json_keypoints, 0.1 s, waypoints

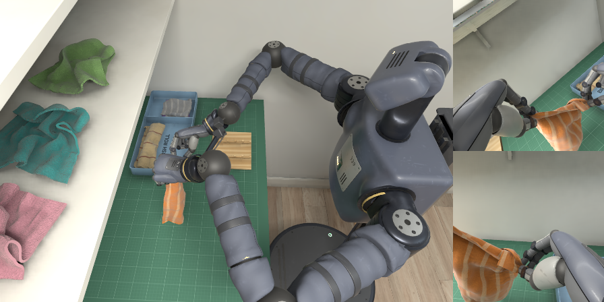R 609 -78 1009, 28 60 -74, 96 -19 21, 0, tips 20 42 123, 23 56 125, 7 53 125, -10 43 56, -22 42 51. L 605 57 1115, 20 -19 -96, -94 24 -24, 0, tips 14 -39 125, 24 -47 125, 7 -50 126, -10 -43 56, -22 -42 51. Base. Camera 425 547 1840, 3 -63 -78, -100 -5 0
{"right": {"points": [575.2, -151.0, 1098.8, 599.4, -76.6, 1007.3, 618.6, -80.3, 1011.6], "thumb": [19.5, 42.0, 123.2], "index": [23.3, 56.5, 125.1], "middle": [6.6, 53.1, 124.8], "ring": [-10.0, 43.1, 55.8], "little": [-21.9, 42.0, 50.7]}, "left": {"points": [581.2, 80.1, 1230.2, 595.3, 59.4, 1112.4, 614.1, 54.5, 1117.2], "thumb": [13.6, -39.1, 125.2], "index": [24.2, -47.3, 124.6], "middle": [7.4, -49.8, 125.8], "ring": [-10.0, -42.7, 56.0], "little": [-21.8, -41.7, 51.1]}, "base": [0.0, 0.0, 0.000]}

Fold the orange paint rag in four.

{"right": {"points": [575.5, -150.6, 1098.3, 600.5, -78.1, 1005.4, 619.9, -82.2, 1009.7], "thumb": [15.5, 45.0, 122.2], "index": [23.3, 53.5, 124.1], "middle": [5.6, 52.1, 123.8], "ring": [-10.0, 41.1, 58.8], "little": [-20.9, 40.0, 52.7]}, "left": {"points": [581.7, 83.4, 1231.3, 595.6, 60.9, 1113.8, 614.5, 56.3, 1118.6], "thumb": [16.7, -56.9, 119.0], "index": [21.6, -40.9, 121.6], "middle": [5.9, -43.1, 122.0], "ring": [-10.2, -43.0, 55.9], "little": [-21.4, -41.7, 51.0]}}
